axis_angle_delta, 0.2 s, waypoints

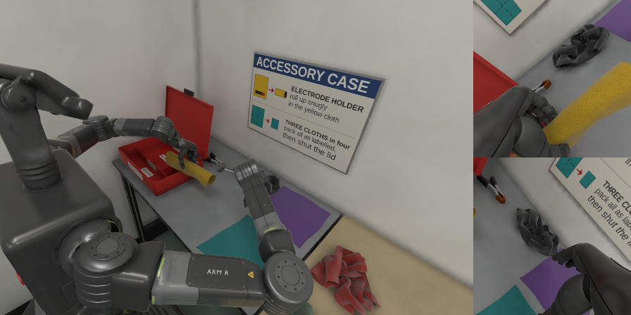R 536 -167 970, 9 3 -100, 93 34 9, 96, tips 15 -12 123, 21 104 125, 4 107 125, -12 107 122, -27 101 104. L 498 160 960, -5 0 -100, -100 5 5, 33, tips 18 -14 125, 21 -62 126, 4 -61 127, -13 -59 122, -28 -71 109. Base. Camera -5 -537 1559, 64 54 -55, 67 -74 5

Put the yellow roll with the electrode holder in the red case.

right position: 0.0 0.0 0.0; thumb: 0.0 0.0 0.0; index: 0.0 0.2 -0.1; middle: 0.0 0.0 0.0; ring: 0.0 0.0 0.0; little: -0.1 0.3 -0.2
left position: -1.6 2.9 0.1; rotation: 0.26 0.97 0.00 1.2; gripper: 1.9; thumb: 0.0 -3.6 -0.9; index: -0.1 1.8 -0.7; middle: 0.1 1.4 -0.6; ring: 0.0 0.4 -0.2; little: 0.0 0.2 0.0
base: 0.0 0.0 0.0
